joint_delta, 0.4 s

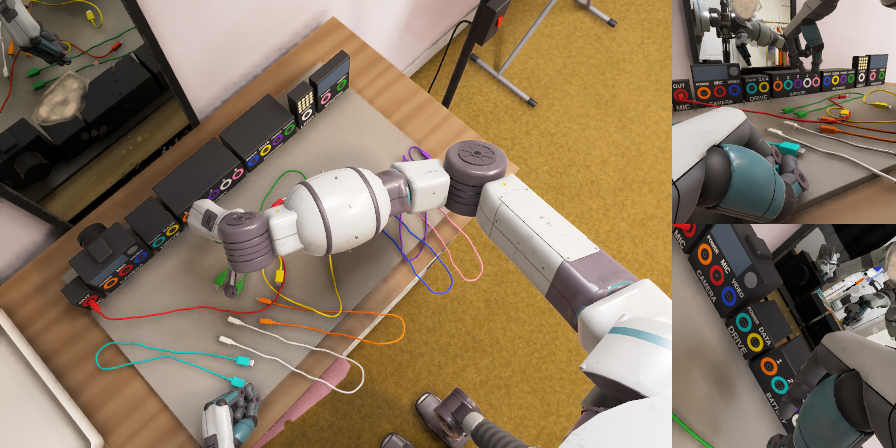R joints 82 22 -68 101 22 -89 39, 770 18 112, 14 -32 -94, 94 33 3, 9, tips 21 37 153, 24 78 154, 9 54 92. L joints 2 14 19 125 66 -65 -13, 483 237 -5, 13 -59 -80, -95 17 -28, 0, tips 48 -78 126, 30 -53 80, 8 -50 80. Torso joints 482. Base. Camera 374 84 1095, 22 -22 -95, -70 -71 0

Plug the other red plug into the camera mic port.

R515494443464406317563501t500500500i501500500m500499500 L499496500488507500499500t499499499i500500500m501501500 B500500500
